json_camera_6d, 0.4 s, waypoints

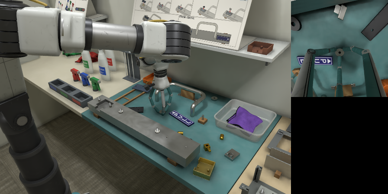R 83 73 1137, 8 85 52, -11 -51 85, 25, tips 0 -17 198, 16 9 198, -18 10 199. Base. Camera 672, -8 -85 -52
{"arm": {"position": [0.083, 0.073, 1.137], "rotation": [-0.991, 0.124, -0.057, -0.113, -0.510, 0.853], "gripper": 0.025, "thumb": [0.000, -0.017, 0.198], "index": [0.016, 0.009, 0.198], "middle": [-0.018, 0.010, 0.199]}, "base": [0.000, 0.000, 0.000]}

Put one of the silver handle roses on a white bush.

{"arm": {"position": [-0.052, 0.030, 1.064], "rotation": [-0.991, 0.124, -0.057, -0.113, -0.510, 0.853], "gripper": 0.010, "thumb": [0.000, -0.006, 0.195], "index": [0.000, 0.002, 0.193], "middle": [-0.001, 0.000, 0.193]}, "base": [0.000, 0.000, 0.000]}
